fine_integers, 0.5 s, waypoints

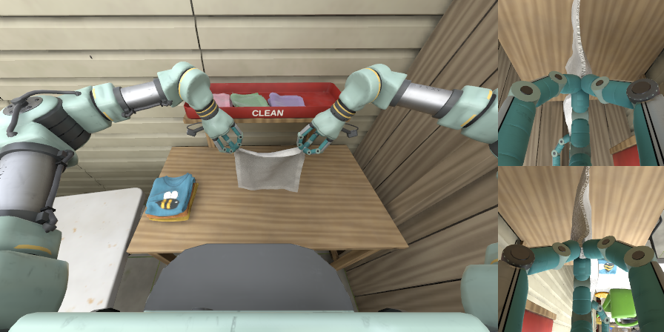R 535 -193 315, 10 38 -92, -83 54 13, 3, tips 0 -9 142, 8 5 143, -8 6 143. L 536 52 316, 9 -37 -92, 84 53 -13, 0, tips 0 8 143, 6 -4 143, -6 -4 142. Base. Head 0 48. Camera 106 -1 701, 67 0 -75, 0 -100 0
53477,-19268,31461,-13269,25103,4253,262,0,-863,14245,786,498,14314,-802,597,14278,53639,5186,31587,13500,25090,-4253,0,0,837,14269,615,-417,14343,-552,-422,14219,0,0,0,2,8382

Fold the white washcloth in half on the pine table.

56297,-19279,26727,-13112,24771,3894,2880,0,1494,12588,-2256,-1308,11342,2271,-1264,11366,56455,5225,26890,13442,24701,-3873,3112,0,-1539,12577,-2464,1424,11228,2345,1365,11351,0,-1,-3,5,8383
